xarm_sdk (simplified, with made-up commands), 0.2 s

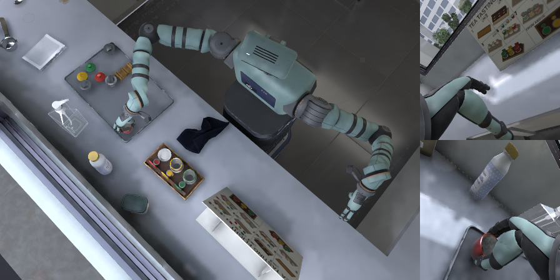R 602 -333 42, 0 0 -100, 94 -34 0, 43, tips 13 10 105, 18 64 106, 4 67 105. L 253 563 145, 0 -1 -100, -94 -34 0, 81, tips 13 10 103, 18 -89 104, 3 -89 105. Base. Camera 781 306 1479, -26 -22 -94, -68 73 2
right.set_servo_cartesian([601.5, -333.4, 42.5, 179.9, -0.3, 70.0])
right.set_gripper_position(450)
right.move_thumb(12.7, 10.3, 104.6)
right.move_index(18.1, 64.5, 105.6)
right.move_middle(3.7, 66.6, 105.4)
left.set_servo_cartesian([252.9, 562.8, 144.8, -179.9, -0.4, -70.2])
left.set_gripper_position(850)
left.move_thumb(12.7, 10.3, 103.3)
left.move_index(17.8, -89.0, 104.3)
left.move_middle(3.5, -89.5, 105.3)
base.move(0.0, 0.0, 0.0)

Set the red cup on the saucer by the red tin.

right.set_servo_cartesian([601.0, -330.4, 55.5, 179.9, -0.3, 70.0])
right.set_gripper_position(295)
right.move_thumb(12.8, 22.1, 103.5)
right.move_index(17.8, 58.0, 104.9)
right.move_middle(4.0, 60.9, 104.4)
left.set_servo_cartesian([252.8, 562.7, 145.0, -179.9, -0.4, -70.2])
base.move(0.0, 0.1, 0.0)
